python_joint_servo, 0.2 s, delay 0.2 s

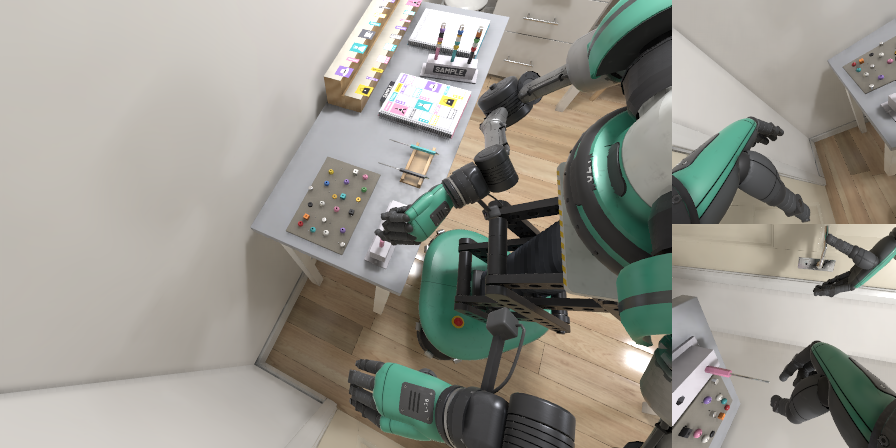R joints 33 21 -63 131 -8 -68 -21, 415 79 973, 83 -8 -54, 16 98 10, 12, tips 15 28 125, 15 66 126, 7 44 74, -10 40 66, -22 39 60. L joints -4 42 35 143 54 -102 16, 355 347 1017, 0 0 -100, -100 0 0, 96, tips 15 12 123, 21 -106 124, 4 -106 125, -13 -107 122, -28 -104 102. Torso joints 268. Base. Camera 405 320 1537, 17 -36 -92, -97 -22 -10
right.servo_j([0.575, 0.367, -1.104, 2.283, -0.132, -1.187, -0.360])
right.gripper.move(0.012)
right.move_thumb(0.015, 0.028, 0.125)
right.move_index(0.015, 0.066, 0.126)
right.move_middle(0.007, 0.044, 0.074)
right.move_ring(-0.010, 0.040, 0.066)
right.move_little(-0.022, 0.039, 0.060)
left.servo_j([-0.074, 0.728, 0.616, 2.493, 0.944, -1.777, 0.278])
left.gripper.move(0.096)
left.move_thumb(0.015, 0.012, 0.123)
left.move_index(0.021, -0.106, 0.124)
left.move_middle(0.004, -0.106, 0.125)
left.move_ring(-0.013, -0.107, 0.122)
left.move_little(-0.028, -0.104, 0.102)
torso.move(0.268)
base.move(0.000, 0.000, 0.000)

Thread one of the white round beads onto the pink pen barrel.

right.servo_j([0.542, 0.258, -0.987, 2.169, -0.098, -1.258, -0.216])
right.move_index(0.014, 0.066, 0.126)
right.move_middle(0.007, 0.043, 0.073)
right.move_little(-0.021, 0.039, 0.060)
